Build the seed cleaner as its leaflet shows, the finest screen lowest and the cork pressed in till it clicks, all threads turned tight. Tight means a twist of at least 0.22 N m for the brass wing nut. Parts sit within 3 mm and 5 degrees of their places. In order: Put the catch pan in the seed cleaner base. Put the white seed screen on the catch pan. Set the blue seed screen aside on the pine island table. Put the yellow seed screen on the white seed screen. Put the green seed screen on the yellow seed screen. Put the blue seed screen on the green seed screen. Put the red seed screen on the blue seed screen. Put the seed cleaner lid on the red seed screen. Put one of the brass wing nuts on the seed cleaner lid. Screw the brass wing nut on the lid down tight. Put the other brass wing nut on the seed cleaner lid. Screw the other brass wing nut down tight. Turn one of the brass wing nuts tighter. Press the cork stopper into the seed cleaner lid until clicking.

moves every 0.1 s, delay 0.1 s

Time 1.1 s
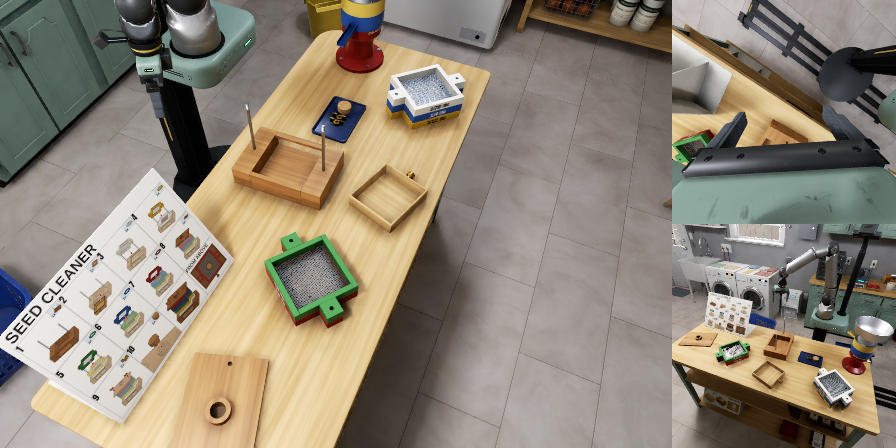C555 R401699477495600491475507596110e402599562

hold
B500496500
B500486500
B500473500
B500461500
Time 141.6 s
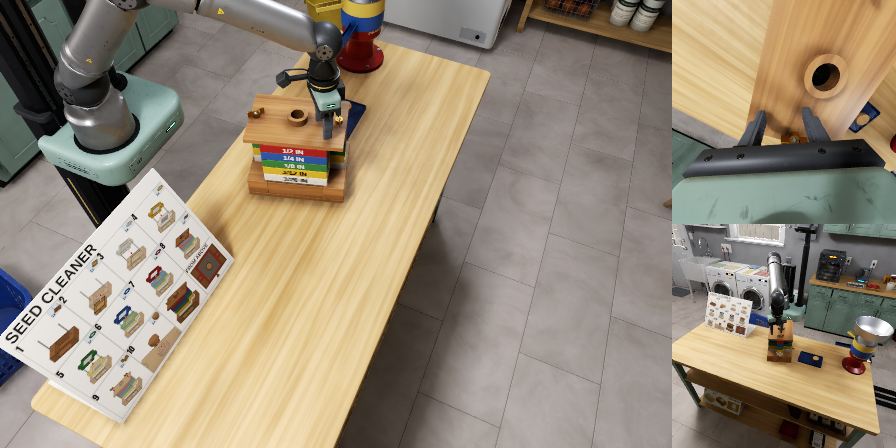C555 R497709467500600500470500595052e413619464

hold
hold
hold
R500500500500505500500
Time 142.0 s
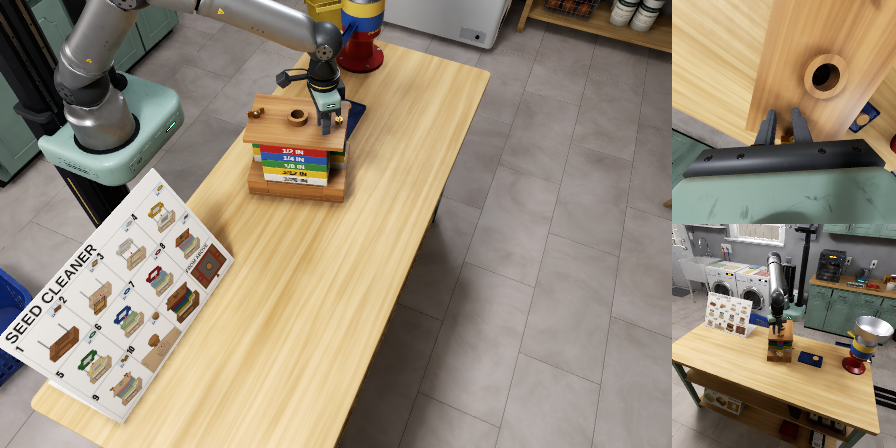C555 R497709467500600500470500595022e413619464

R500500500500513500500
R500500500500519500500
R500500500499520500500
R500500501500520500500
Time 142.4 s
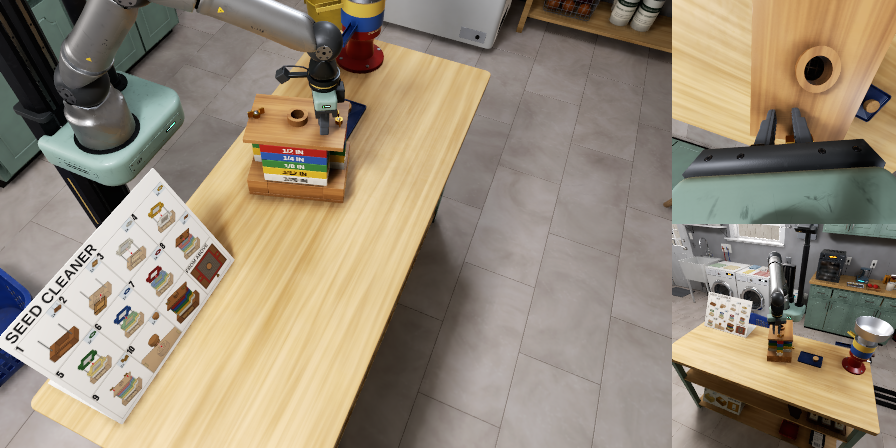C555 R497709467500600500494500600022e413618466

R500500500500520500500
R500500499500520500500
R500500500500520500500
R500500500500520500500
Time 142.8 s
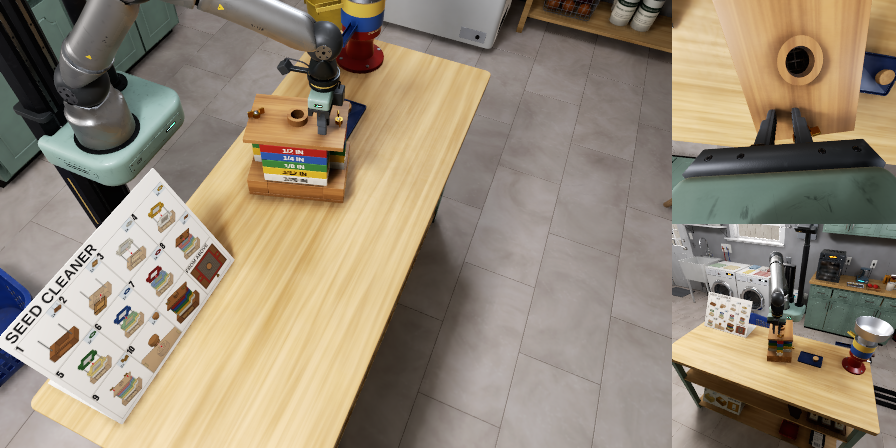C555 R497709467500600500526500597022e413618468

R500500501500520500500
R500500500499520500500
R500500500499520500500
R500499500500520499500
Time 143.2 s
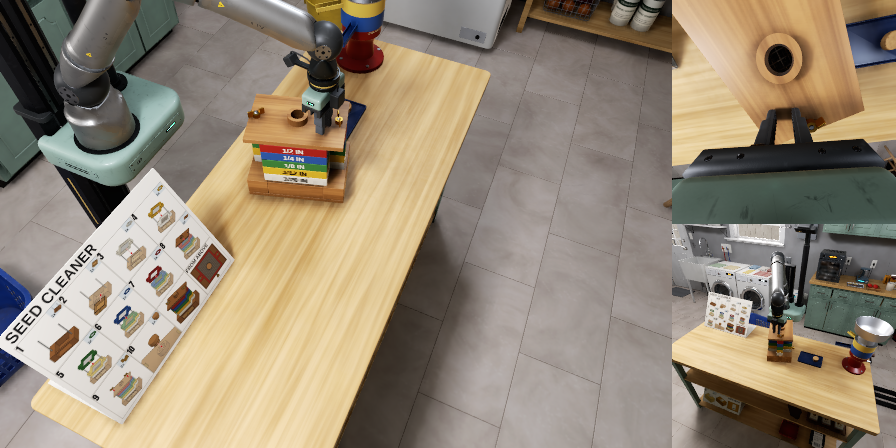C555 R497709467499600499551501586022e413617470

R500499500500520499500
R500500500500515500500
hold
R500500500500501500500
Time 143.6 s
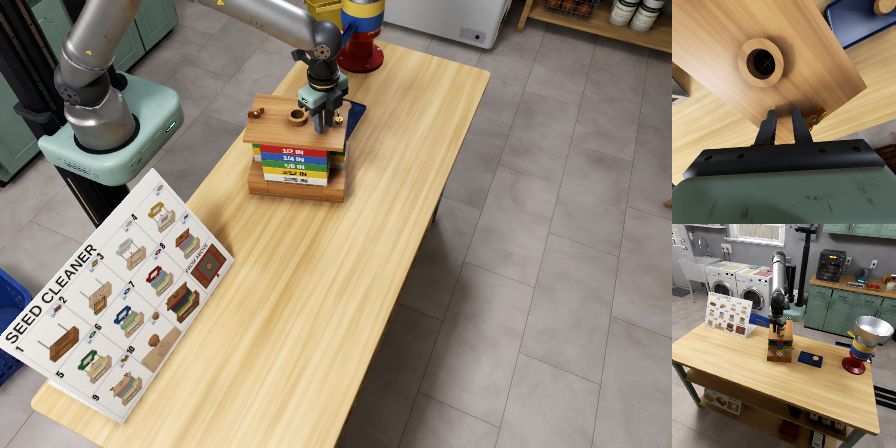C555 R497709467500600500571500570022e413617472

hold
hold
R500500500500508500500
R500500500500516500500
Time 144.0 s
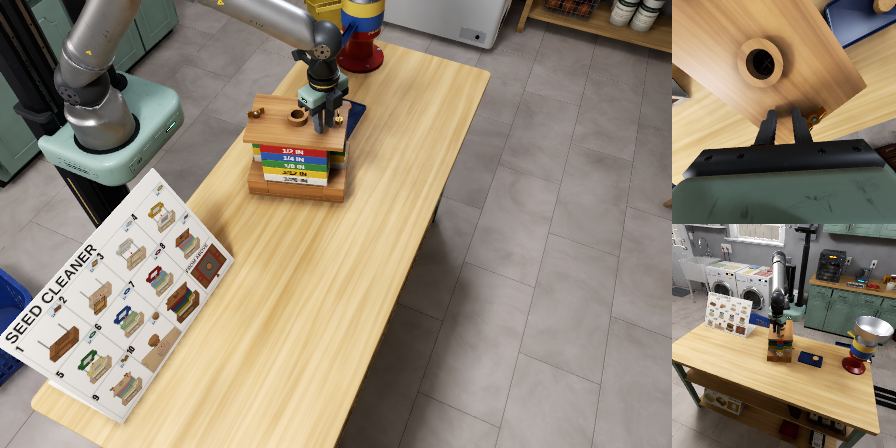C555 R497709467500600499572500569022e413617472

R500500500500518500500
R500500500500518500500
R500500500500518500500
R500500500500518500500
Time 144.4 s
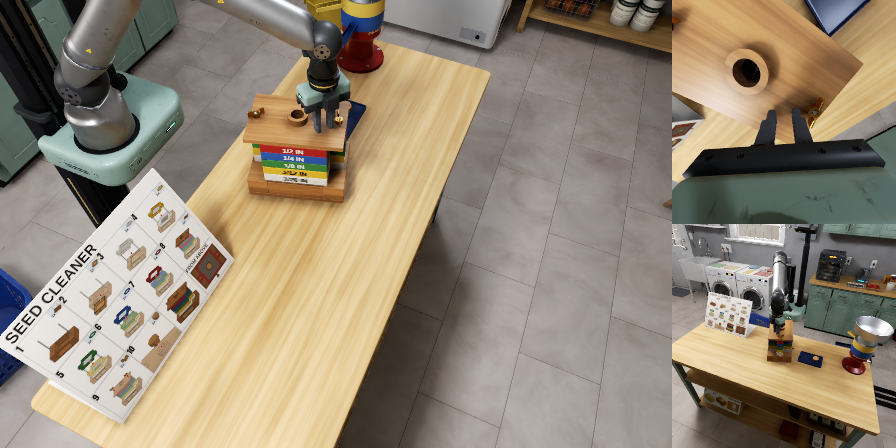C555 R497709467500600500590500543022e413617474

R500500499500519500500
R500500500500519500500
R500500501500518500500
R500500500500518500500
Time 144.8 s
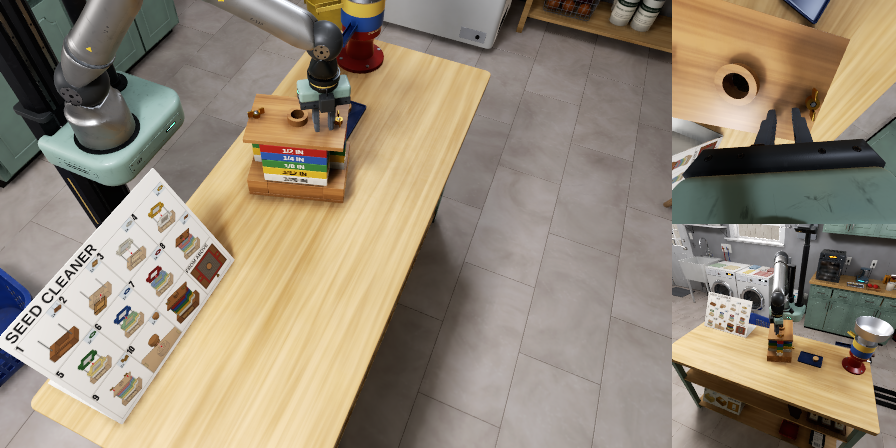C555 R497709467500600500599500515022e414617476

R500500500500518500500
R500500500500517500500
R500500500500510500500
hold
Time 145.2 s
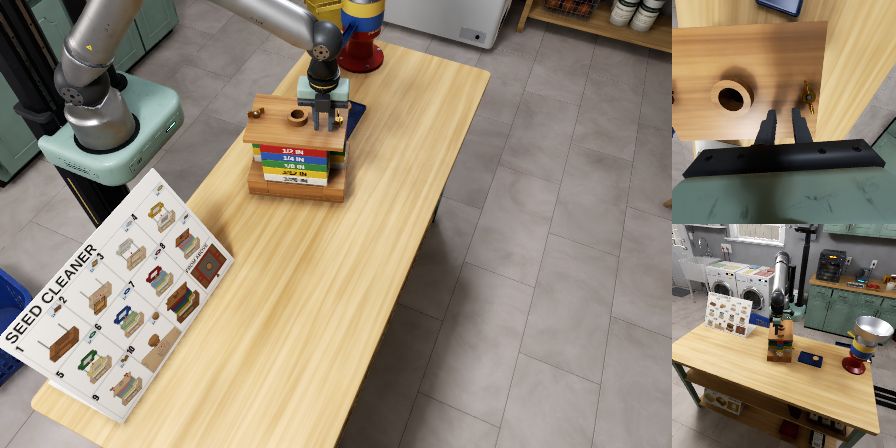C555 R497709467500600500600500492022e414617478

hold
R500500500500508500500
R500500500499516500500
R500500500499518500500
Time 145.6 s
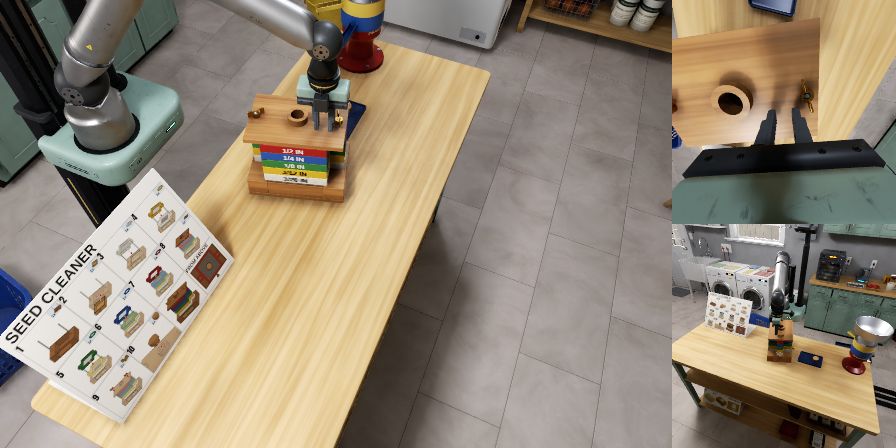C555 R497709467500600500599500483022e414617478

R500500500500518500500
R500500499500519500500
R500500500500519499500
R500500500500518499500
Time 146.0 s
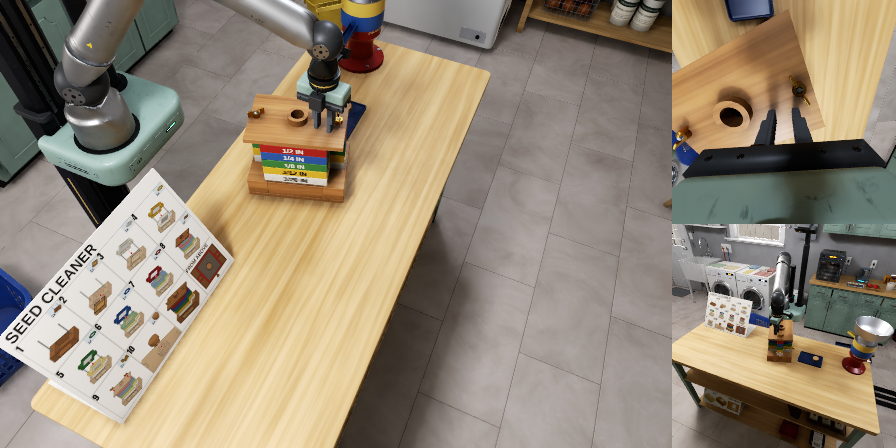C555 R497709467500600500590500456022e414617480

R500500500500518500500
R500501500500518500500
R500500501500518500500
R500500500500518500500e500500501
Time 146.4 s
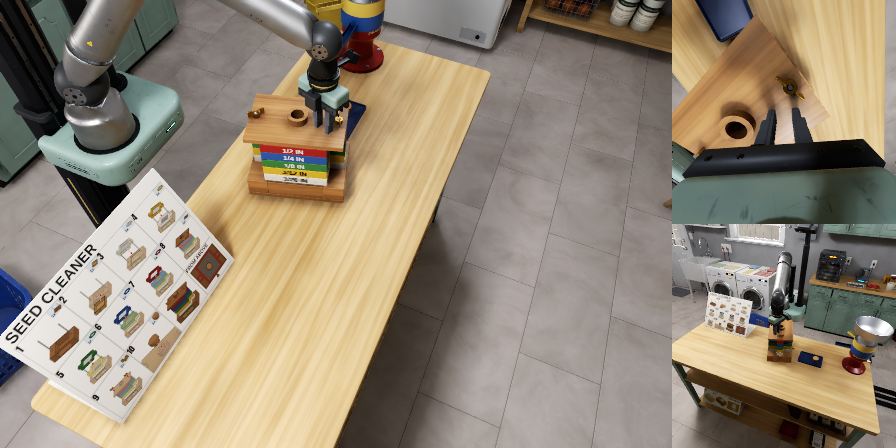C555 R497709467500600500571500430022e414617483

R500500500500517500500
R500500499500510500500
R500500500500503500500
hold
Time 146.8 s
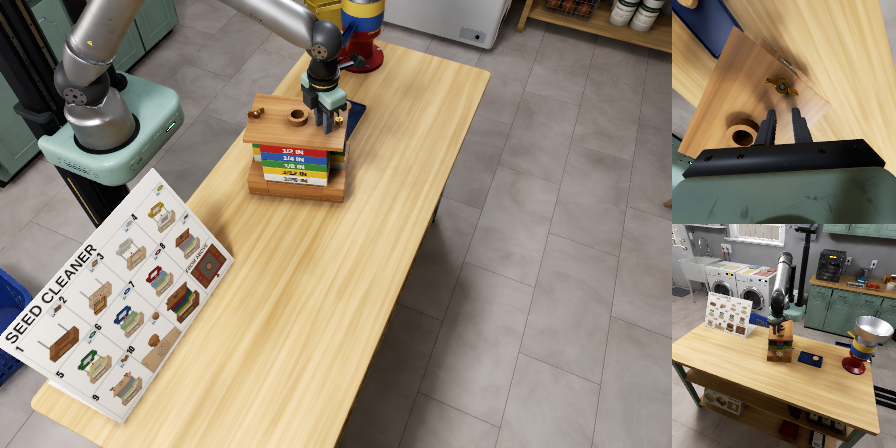C555 R497709467500600500559500419022e414617483

hold
R500500500500507500500
R500500500500514500500
R500500501500516500500
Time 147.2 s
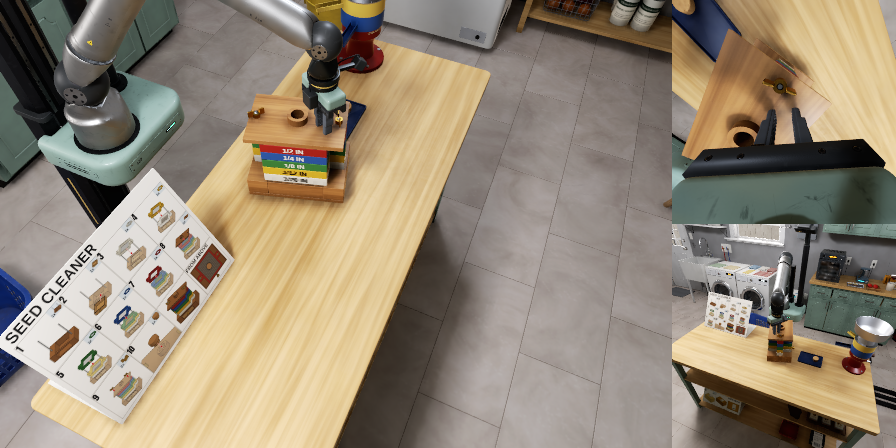C555 R497709467500600500550500413022e415617483

R500500500500516500500
R500500499500516500500
R500500500500515500500
R500500501499515500500
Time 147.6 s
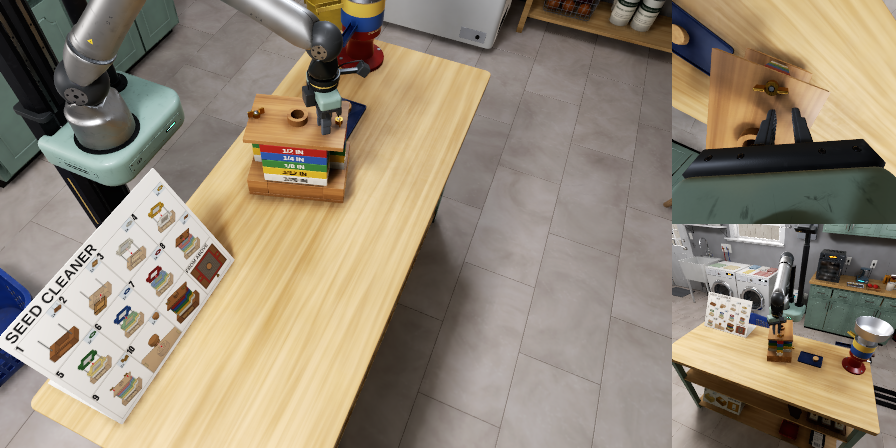C555 R497709467500600500530500405022e415617485

R500500500499515500500
R500500500500509500500
hold
hold
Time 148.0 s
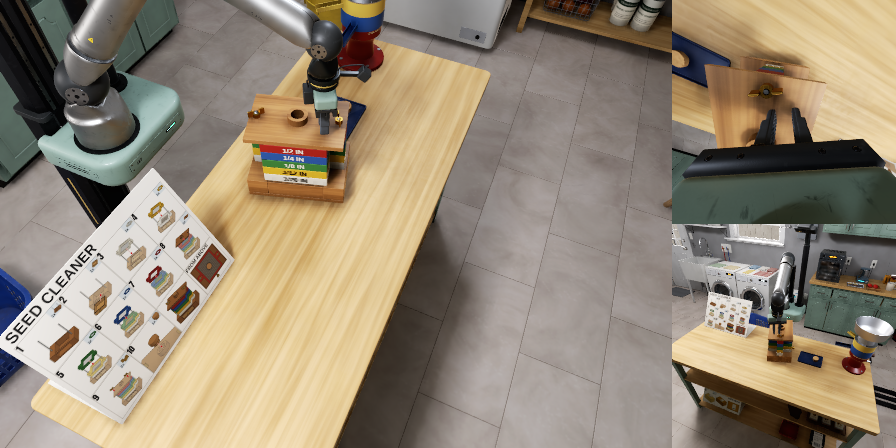C555 R497709467500600500513500401022e415617486

R500500500500500500500
R500500500500501500530
hold
hold
hold
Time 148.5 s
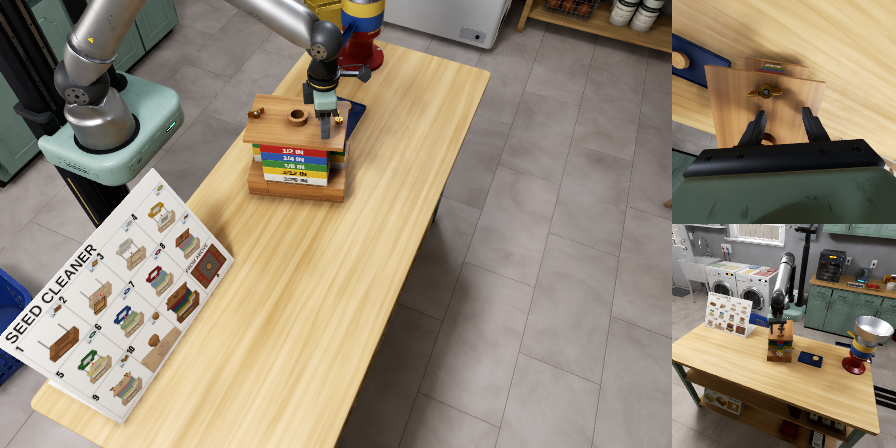C555 R497709467500600500512500401052e415617486

R500500500500496500500
R500500500500478500500
R500500500500459500500
R500500499500451500500
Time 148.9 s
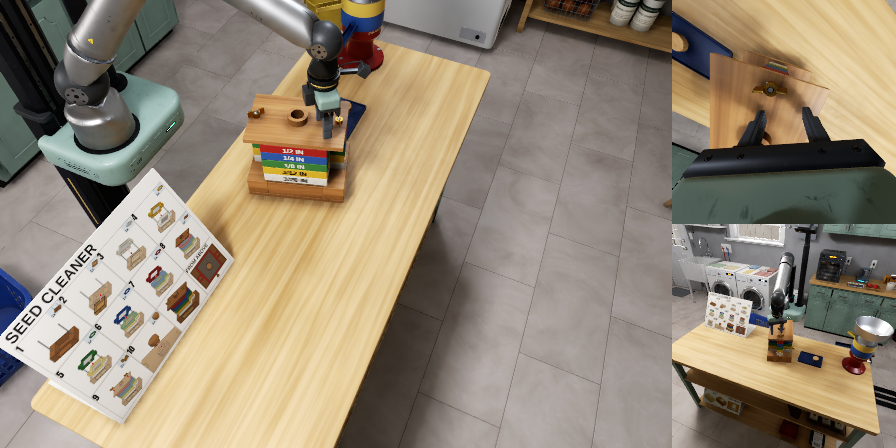C555 R497709467500600500536500407052e415617485

R500500500500450500500
R500500500500450500500
R500500500501450501500
R500500500501450501500
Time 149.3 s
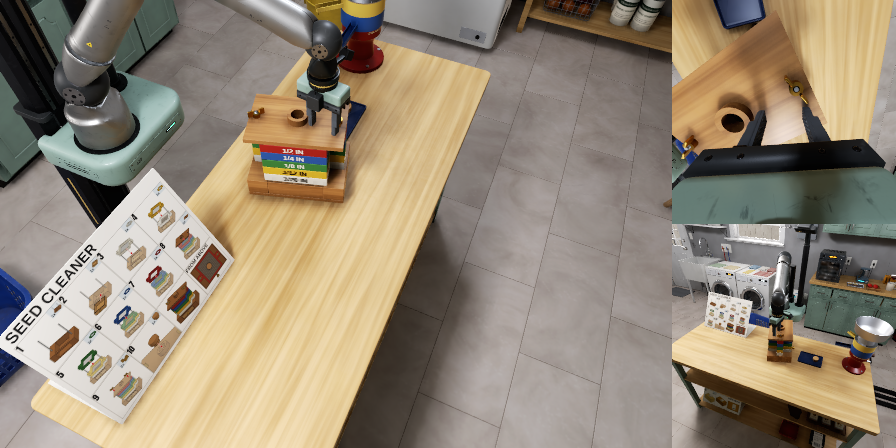C555 R497709467500600499591500458052e414617481

R500500500500450500500
R499500500500450500500
R499500506501448501500
R500500507501448501500e498501486
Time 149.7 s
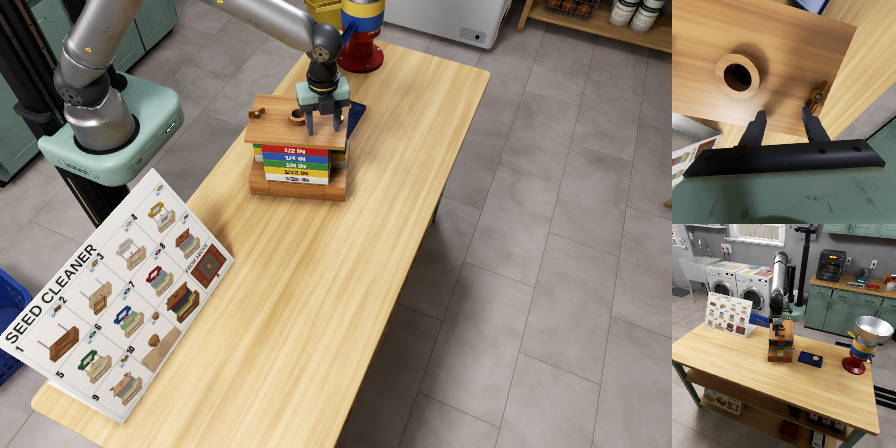C555 R497709465500600499594501533051e413617475

R502500505501449500500
R502500503501449500500
R501500502501449500500
R500500500501450500500
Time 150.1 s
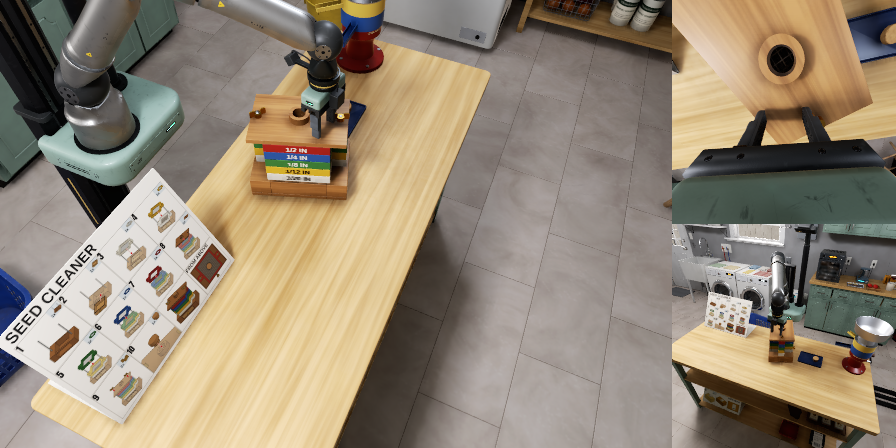C555 R497709467500600500534500594052e413618468

R500500500500451500500
R500500500500457500500
R500500500500466500500
R500501500500481500500
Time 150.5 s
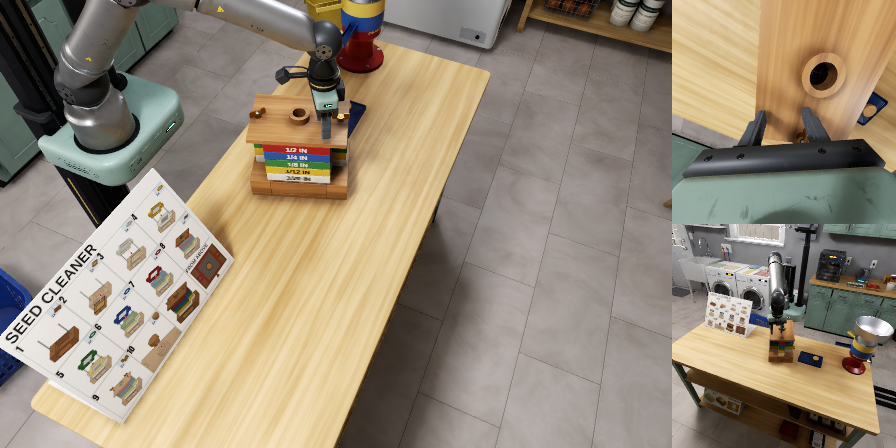C555 R497709467500600500470500595052e412618464

R500501500500494500500
R500500500
hold
R500500500500500500470
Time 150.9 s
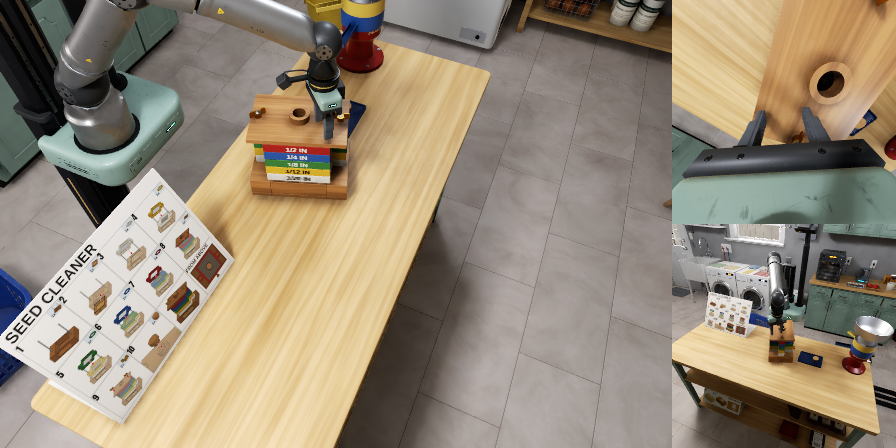C555 R497709467500600500464500593052e412618464

hold
R500500500
hold
R500500500500502500500
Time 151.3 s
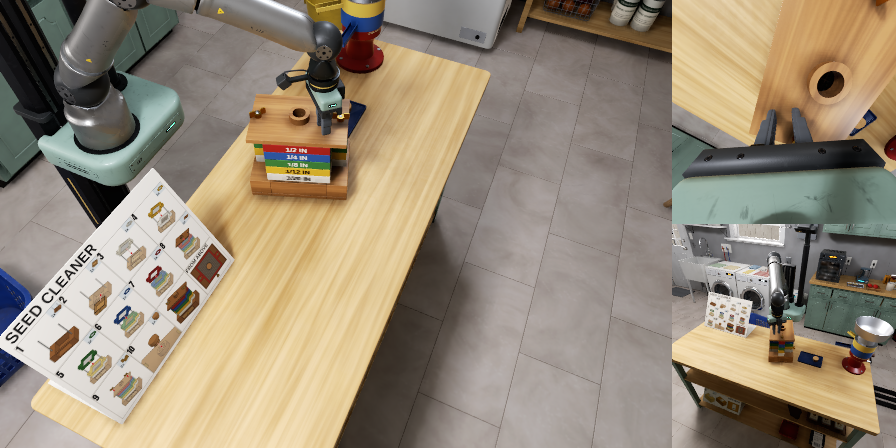C555 R497709467500600500464500593022e412618464

R500500500500509500500
R500500500500516500500
R500500500500520500500
R500500500500520500500
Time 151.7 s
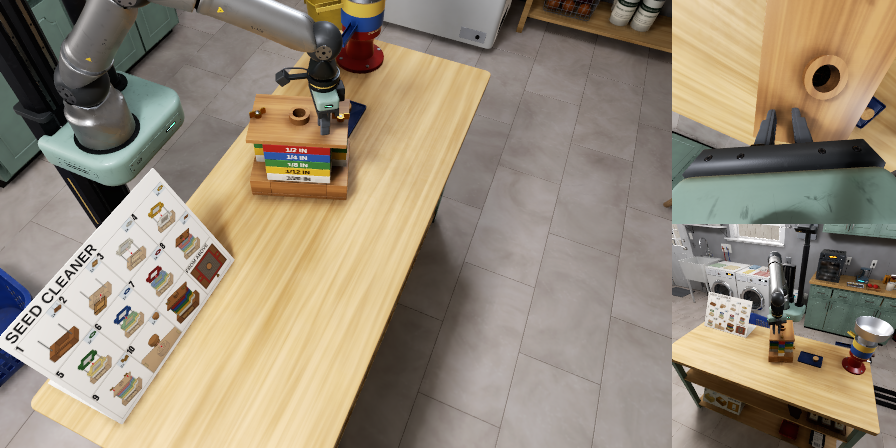C555 R497709467500600500485500599022e413618465

R500500500500520500500
R500500500500520500500
R500500500500520500500
R500500500500520500500
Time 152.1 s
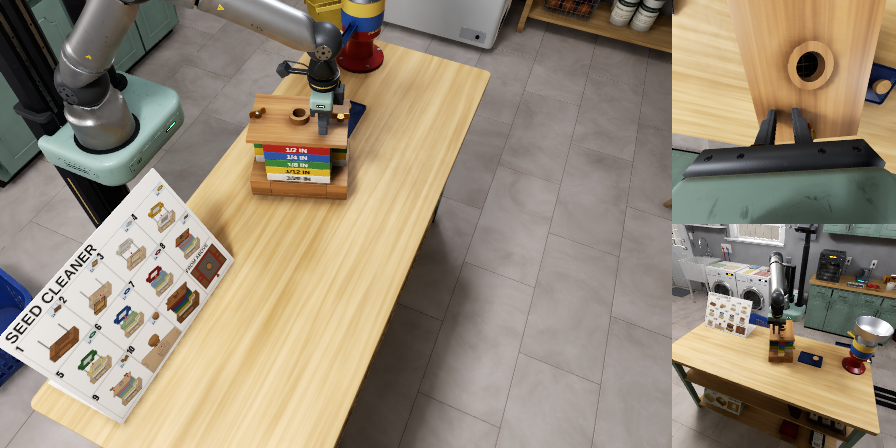C555 R497709467500600500516500599022e413618468

R500500501500520500500
R500500500500520500500
R500500500500520500500
R500500500500520500500
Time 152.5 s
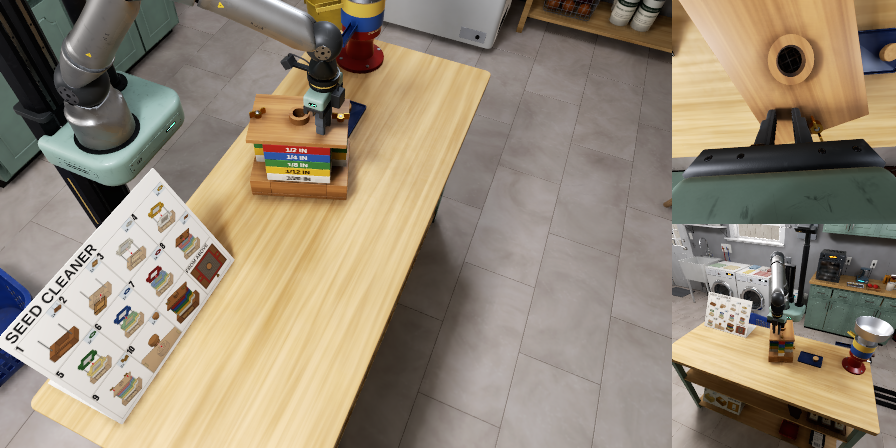C555 R497710467500600500546500589022e413617470

R500499500500519500500
R500499500499518500500
R500500500500511500500
R500500500500504500500
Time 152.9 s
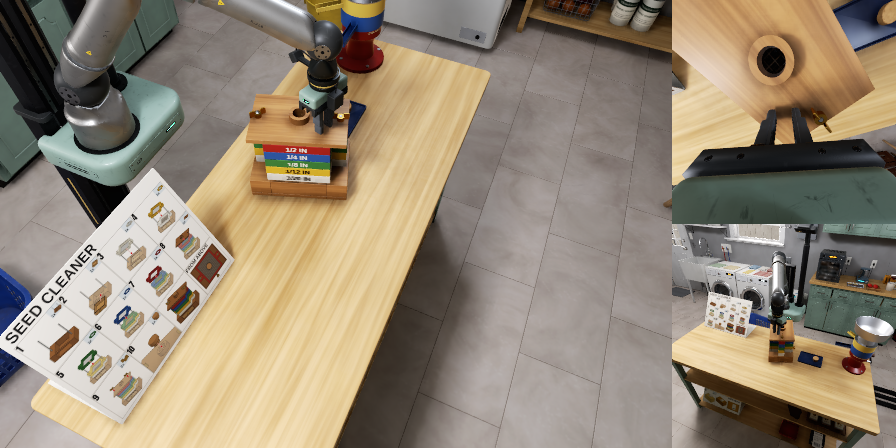C555 R497709467500600499566501575022e413617472

hold
hold
R500500500500507500500
R500500500500515500500
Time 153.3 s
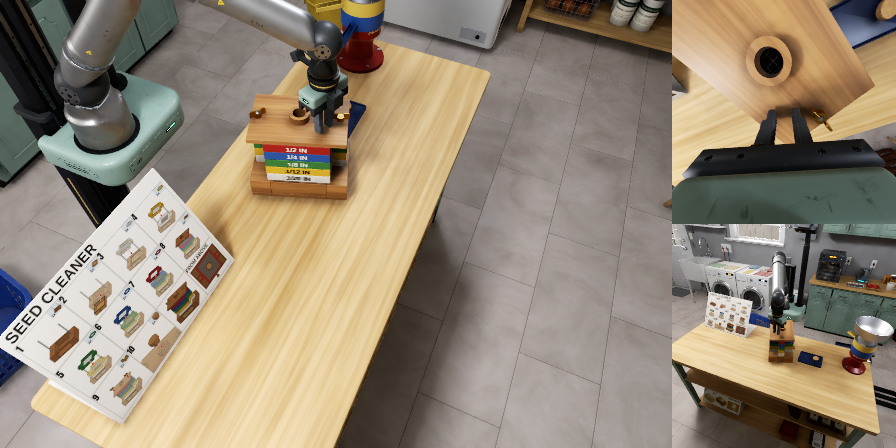C555 R497709467500600500568501573022e413617472

R500500500500518500500
R500500500500519500500e500500500
R500500500500518500500
R500500500500518500500
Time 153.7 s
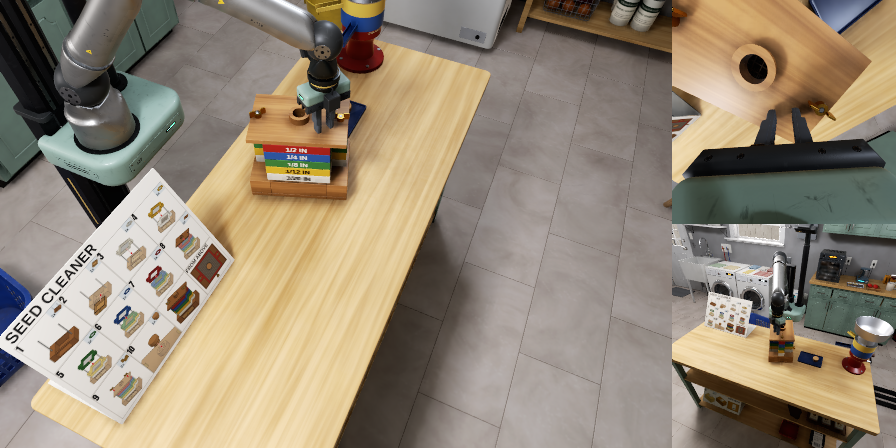C555 R497709467500600500588501548022e413617473

R500500500500518500500
R500500500500518499500
R500500500500519499500
R500500500500519500500
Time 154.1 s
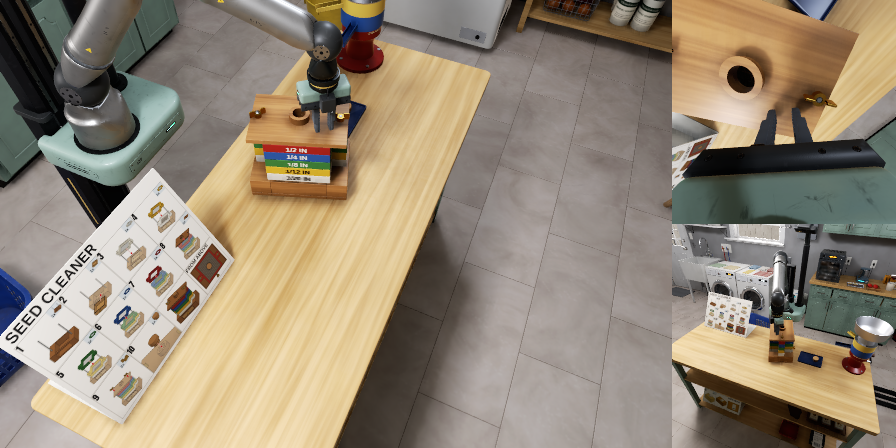C555 R497709467500600500598500521022e413617475

R500501500500518500500
R500501500500516500500
R500500500500510500500
R500500500
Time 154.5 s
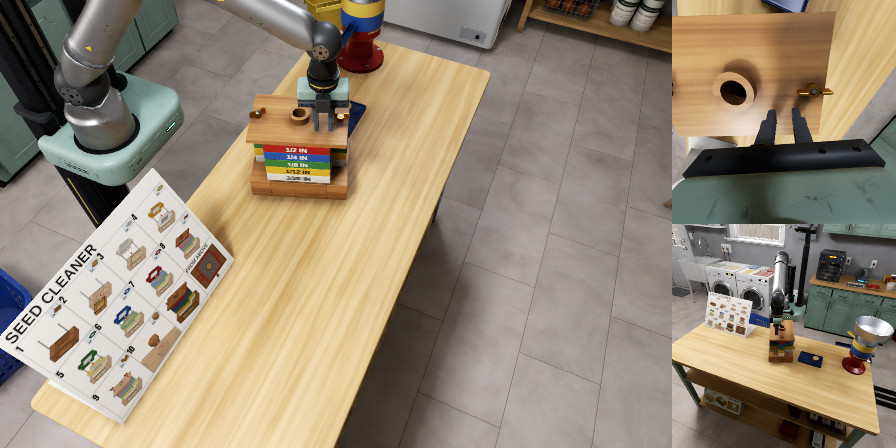C555 R497709467500600500600500498022e414617477

hold
hold
R500500500500508500500
R500500500500516500500
R500500500500518500500
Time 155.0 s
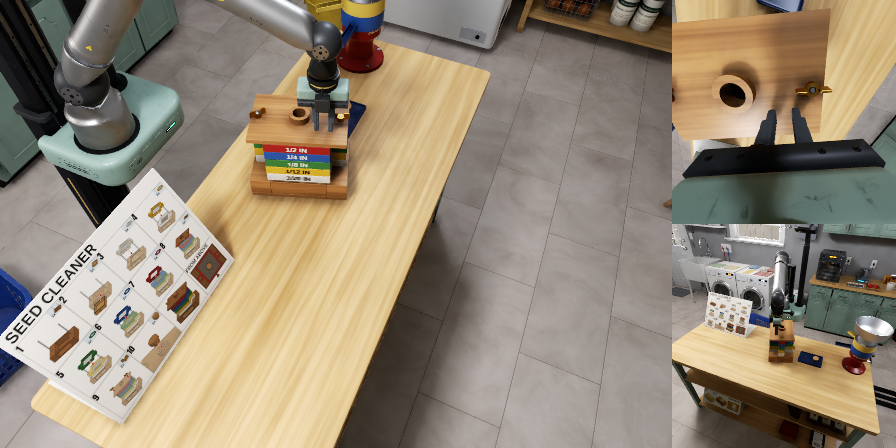C555 R497709467500600500599500489022e414617477

R500500500500518500500
R500500500499518500500
R500500500499518500500
R500500500500519500500
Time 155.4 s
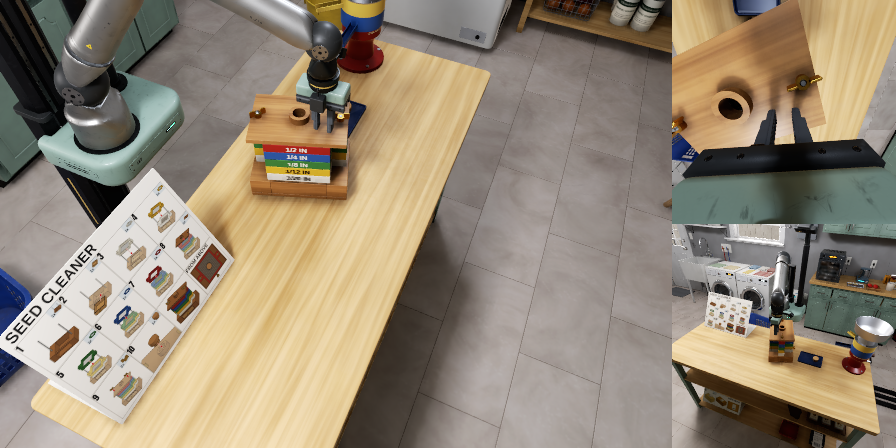C555 R497709467500600499592500462022e414617480

R500500500500519500500
R500500500500518500500
R500500501500518500500
R500500500500518500500
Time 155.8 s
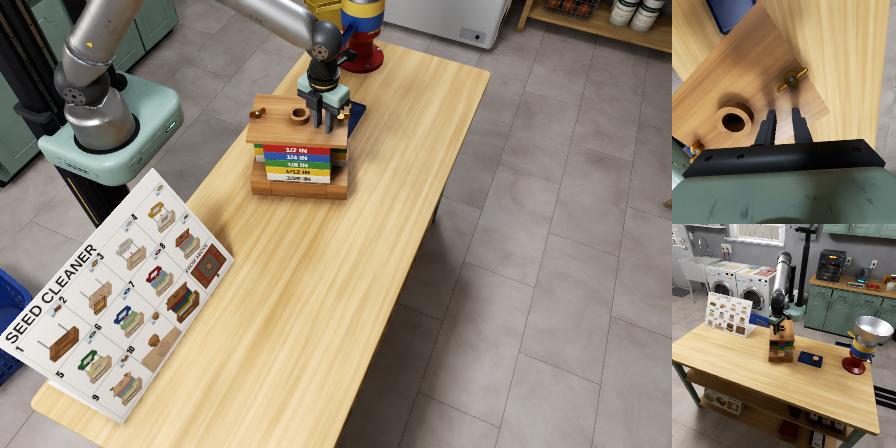C555 R497709467500600500578500437022e414617482

R500500500500516500500
R500500500500510500500
R500500500
hold
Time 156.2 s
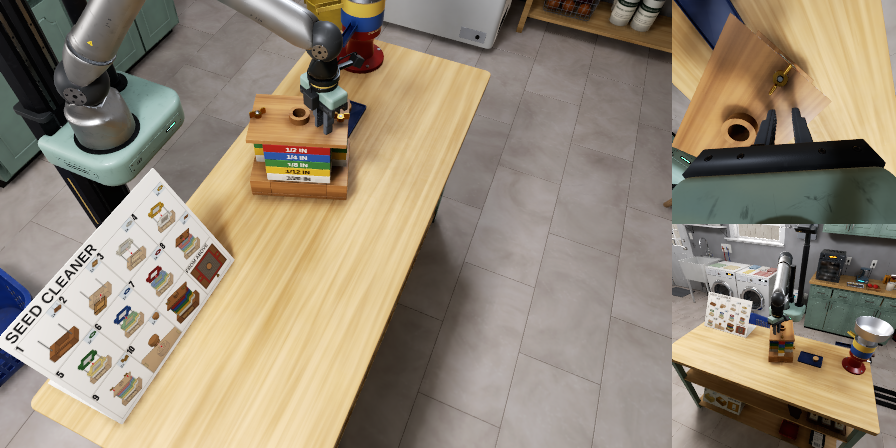C555 R497709467500600500564500423022e415617483

hold
R500500500500509500500
R500500500500517500500
R500500500500519500500
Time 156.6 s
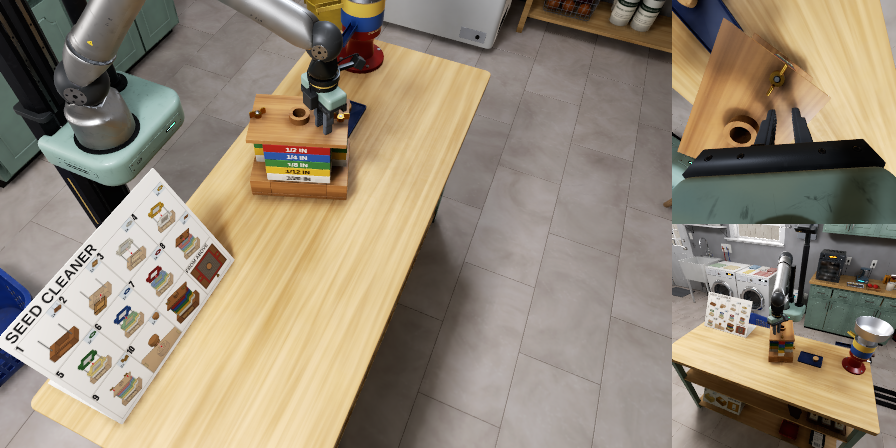C555 R497709467500600500553500415022e415617483

R500500500500519500500
R500500500500519500500
R500500501500519500500
R500500500499519500500
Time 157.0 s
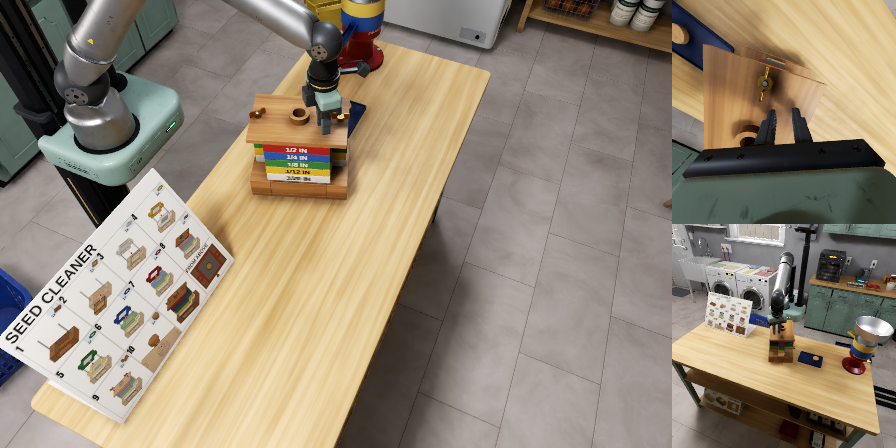C555 R497709467500600500526500403022e415617486

R500500500499518500500
R500500500500511500500
hold
hold
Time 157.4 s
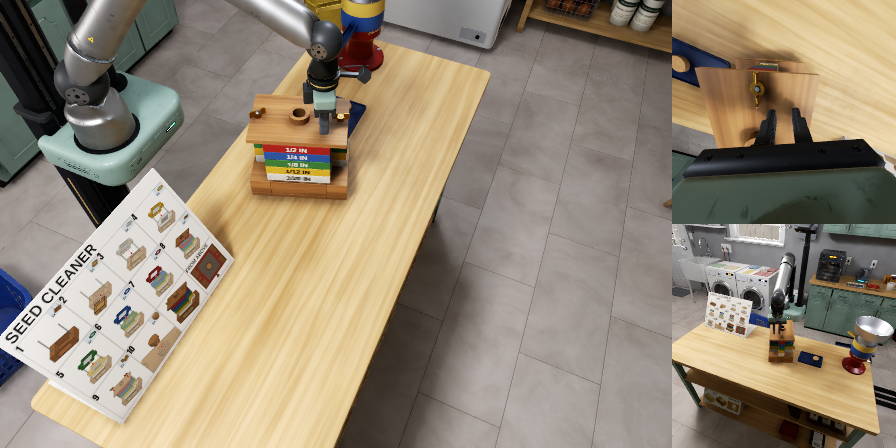C555 R497709467499600500509500400022e415618487

hold
R500492500500499500500
R501484501500498500500
R502484502500494499500
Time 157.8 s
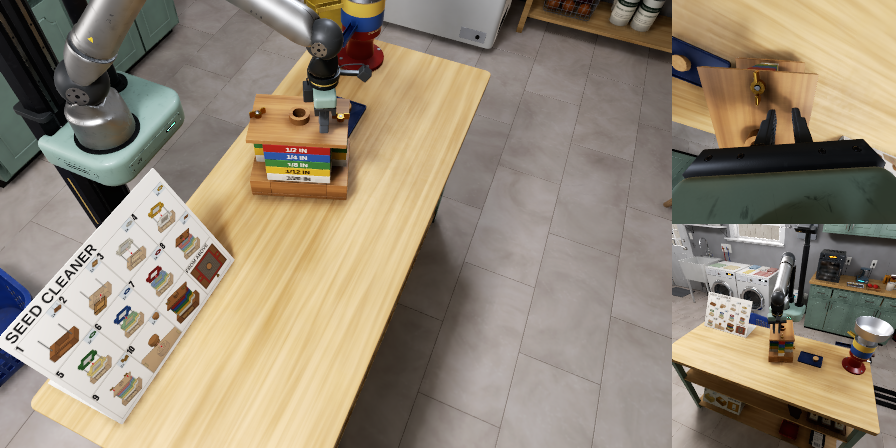C555 R497706467500600500510500401022e414617487

R503490503500489500500
R505495504500485500500
R506498505500483500534
R506499505500482500500
